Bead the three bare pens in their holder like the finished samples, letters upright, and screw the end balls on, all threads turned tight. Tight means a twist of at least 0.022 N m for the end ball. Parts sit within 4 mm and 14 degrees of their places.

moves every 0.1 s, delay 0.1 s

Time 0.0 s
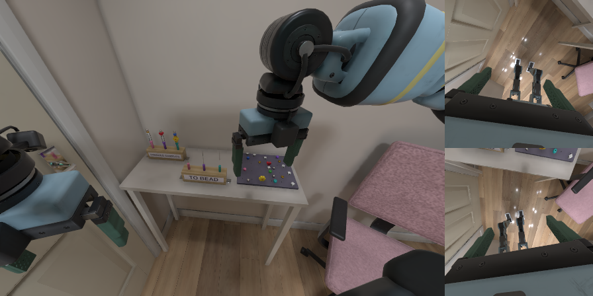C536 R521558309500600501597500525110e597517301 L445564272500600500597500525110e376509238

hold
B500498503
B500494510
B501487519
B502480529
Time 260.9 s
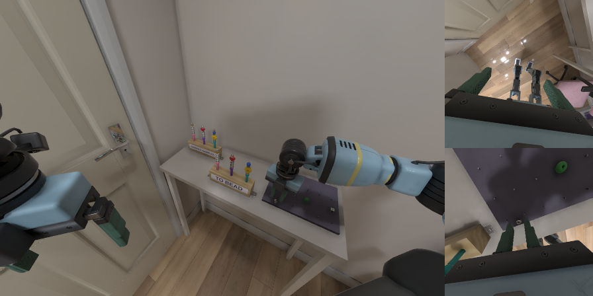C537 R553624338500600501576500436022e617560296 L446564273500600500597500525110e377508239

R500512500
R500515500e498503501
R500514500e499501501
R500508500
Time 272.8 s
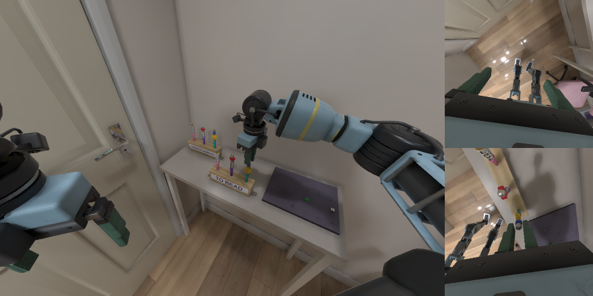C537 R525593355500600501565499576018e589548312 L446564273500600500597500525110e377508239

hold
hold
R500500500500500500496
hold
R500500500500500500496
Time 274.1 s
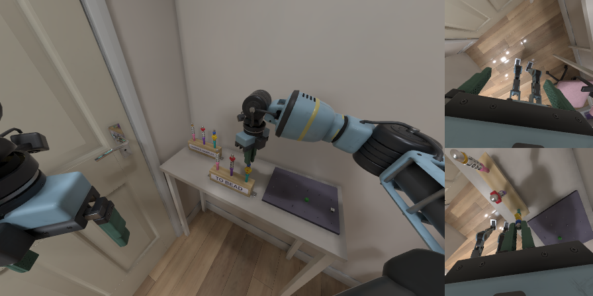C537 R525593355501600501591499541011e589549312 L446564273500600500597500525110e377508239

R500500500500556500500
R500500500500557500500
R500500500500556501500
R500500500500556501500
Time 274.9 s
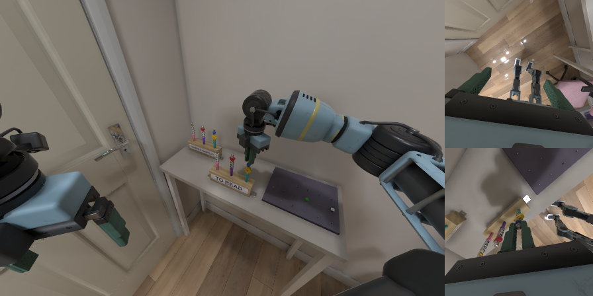C537 R525593355500600501533501405011e589549312 L446564273500600500597500525110e377508239

R500500500500556500500e502498499
R500500500500556500500
R500500500500556500500
R500500500500556500500
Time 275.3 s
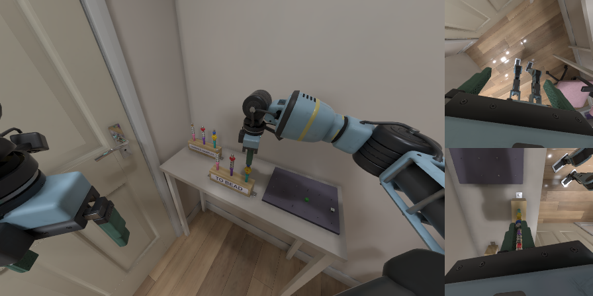C537 R525593355500600501452501412011e589549312 L446564273500600500597500525110e377508239

R500500500500556500500
R500500500500556500500
R500500500500556500500
R500500500500556500500
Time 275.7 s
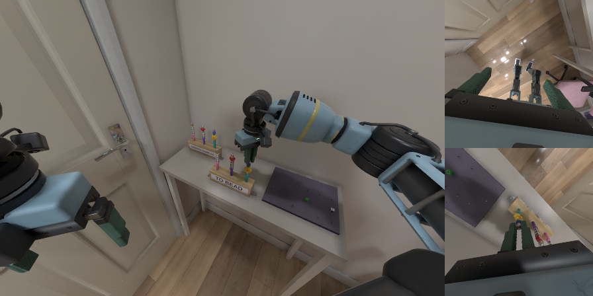C537 R525593355500600501403500477011e589550312 L446564273500600500597500525110e377508239

R500500500500556500500
R500500500500556500500
R499500500500556500500e500498500
R499500500500557500500
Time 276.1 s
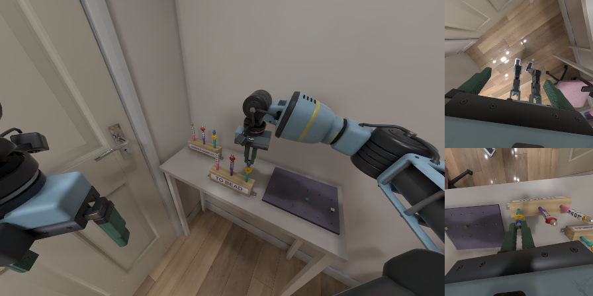C537 R525593355500600501417500556011e589550312 L446564273500600500597500525110e377508239

R500499500500556500500
R500499500500556500500
R500500500500556500500
R500500500500552500500
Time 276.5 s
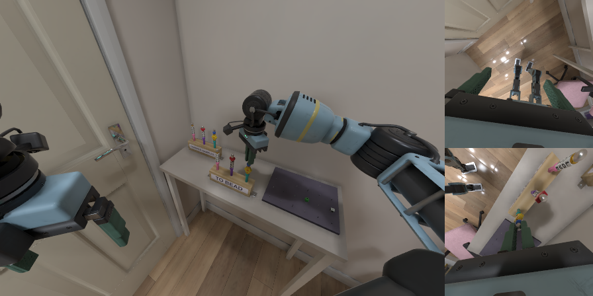C537 R525593355501600501486499599011e588551312 L446564273500600500597500525110e377508239

R500500500500533500500
R500500500500513500500
hold
hold
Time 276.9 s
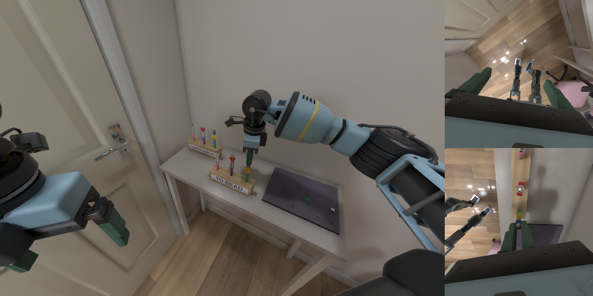C537 R525593355501600501526499596011e588551312 L446564273500600500597500525110e377508239

R500500500500499500507
hold
hold
hold
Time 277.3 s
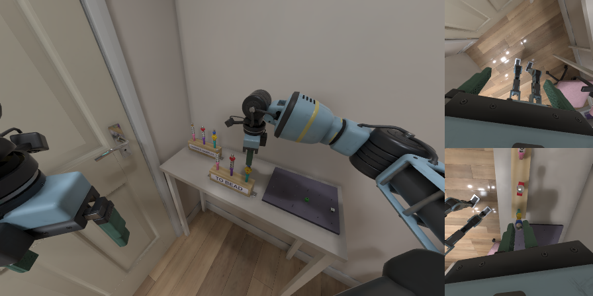C537 R525593355501600501526499597018e588551312 L446564273500600500597500525110e377508239

R500500500500497500500
R500500500500479500500
R500500500500459500500
R500500500500450500500
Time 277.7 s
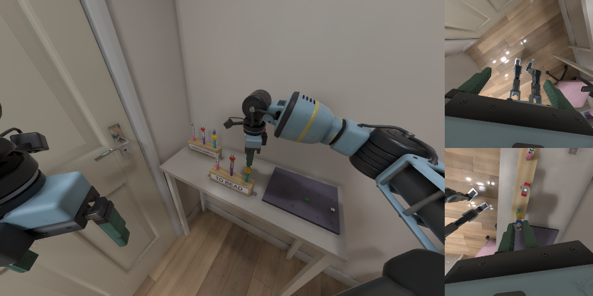C537 R525593355501600501495499600018e588551312 L446564273500600500597500525110e377508239

R500500500500448500500
R500500500500448500500e501494500
R500500500500447500500
R500500500500447500500
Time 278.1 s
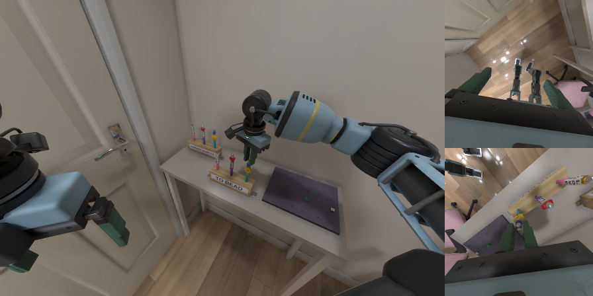C537 R525593355500600501426500568018e589549312 L446564273500600500597500525110e377508239

R500500500500448500500
R500500500500448500500
R500500500500448500500
R500500500500447500500
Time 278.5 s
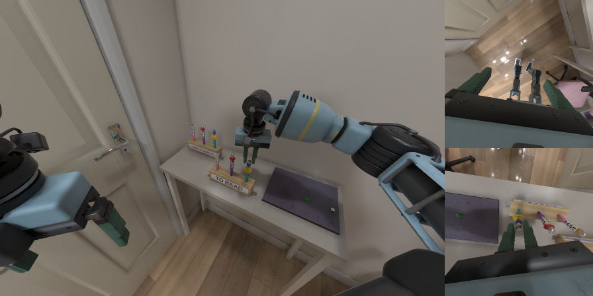C537 R525593355500600501400500496018e589549312 L446564273500600500597500525110e377508239

R500500500500448500500
R500500500500448500500
R500500500500447500500
R500500500500447500500
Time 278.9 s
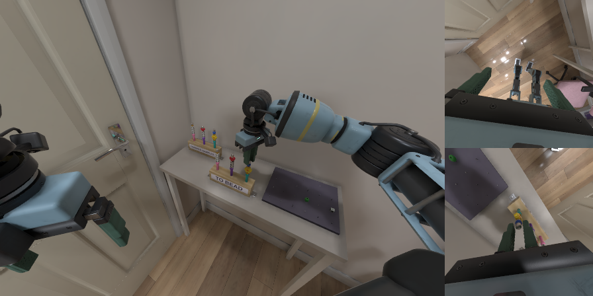C537 R525593355500600501432501427018e589549312 L446564273500600500597500525110e377508239

R500500500500448500500e502496499
R500500500500448500500
R500500500500448500500
R500501500500448500500
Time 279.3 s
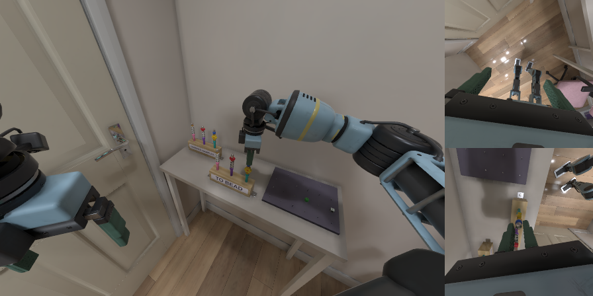C537 R525593355501600501502501400018e589549312 L446564273500600500597500525110e377508239

R500500500500448500500
R500500500500448500500
R500500500500447500500
R500500500500447500500
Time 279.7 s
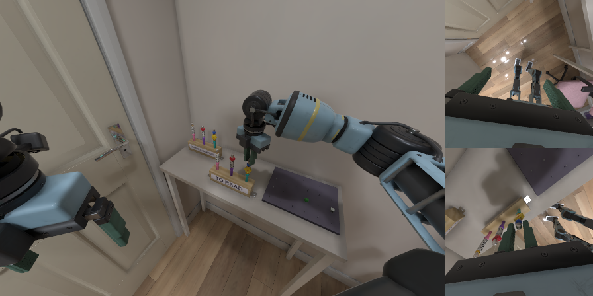C537 R525593355500600501572501430018e589549312 L446564273500600500597500525110e377508239

R500500500500448500500
R500500500500448500500
R500500500500448500500e500496500
R500500500500448500500
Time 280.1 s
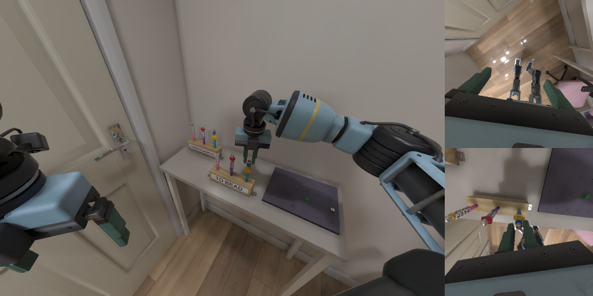C537 R525593355500600501600500500018e589548312 L446564273500600500597500525110e377508239

R500499500500447500500
R500500500500448499500
R500500500500451499500
R500500500500469500500
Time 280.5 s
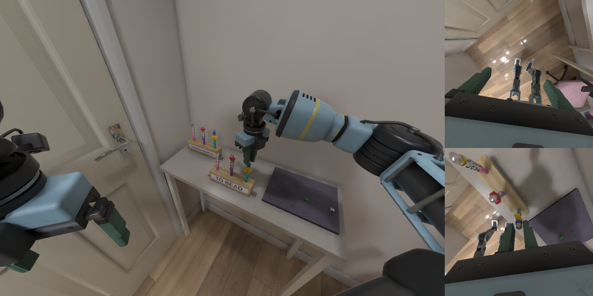C537 R525593355501600501572499569018e589548312 L446564273500600500597500525110e377508239

hold
hold
hold
R500500500500500500496
hold
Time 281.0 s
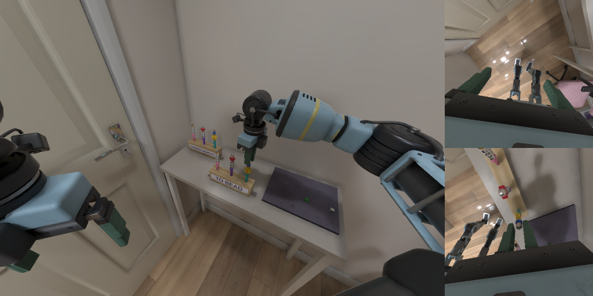C537 R525593355500600501565499576018e589548312 L446564273500600500597500525110e377508239

R500500500500500500496
hold
R500500500500500500497
hold
R500500500500513500500
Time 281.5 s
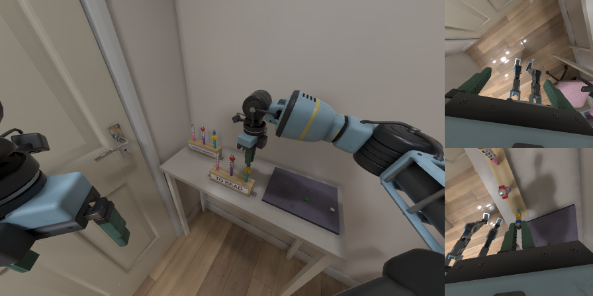C537 R525593355500600501565499576011e589548312 L446564273500600500597500525110e377508239

R500500500500535500500
R500500500500550500500
R500500500500555500500
R500500500500556500500e499498501
